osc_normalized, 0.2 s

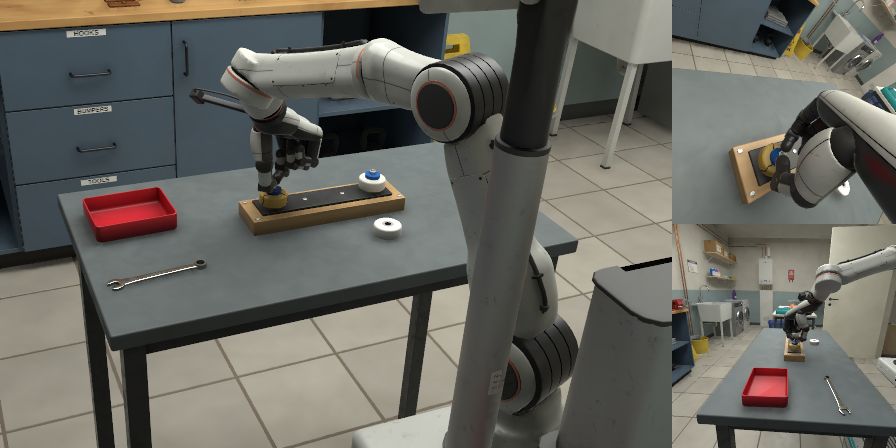R 683 129 72, -2 -1 -100, 70 -71 -1, 0, tips 24 51 155, 26 79 156, 9 62 95, -14 58 84, -30 57 76. Camera -655 622 791, 79 -37 -49, -39 -92 6

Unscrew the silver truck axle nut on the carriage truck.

[0.006, -0.001, 0.000, 0.002, 0.003, 0.526, 1.00, 0.000, 0.000, 0.000, 0.000, 0.000, 0.000, 0.000, 0.000, -0.016, 0.000, 0.002, -0.007, -0.002, 0.005, -0.012]
